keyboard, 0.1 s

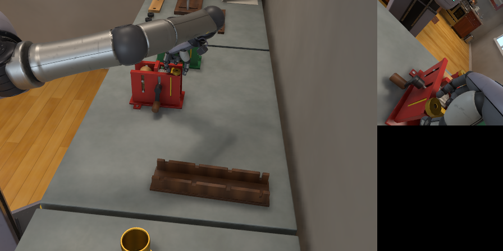R -15 581 964, 1 100 1, -96 1 29, 23, tips 12 14 104, 12 64 105, 6 37 62, -8 34 55. Base. Camera 1515, 2 64 77, 100 -4 0

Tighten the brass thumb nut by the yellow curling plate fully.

> x3 thumb 0 3 0 index 0 -3 0
